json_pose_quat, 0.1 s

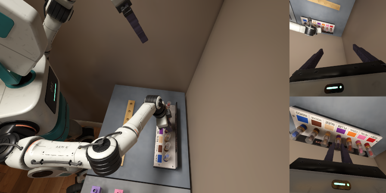R 656 -186 94, 42 -10 -90, 24 97 0, 24. L 533 39 549, 50 0 -87, 0 100 0, 128. Base. Camera 383 -514 858, 21 58 -79, 96 -28 5
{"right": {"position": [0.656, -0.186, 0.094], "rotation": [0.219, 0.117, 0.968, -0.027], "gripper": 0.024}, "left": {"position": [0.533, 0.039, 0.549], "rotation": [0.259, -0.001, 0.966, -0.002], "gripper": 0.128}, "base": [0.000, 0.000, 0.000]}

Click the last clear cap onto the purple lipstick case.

{"right": {"position": [0.655, -0.185, 0.096], "rotation": [0.215, 0.116, 0.969, -0.027], "gripper": 0.000}, "left": {"position": [0.533, 0.039, 0.550]}}
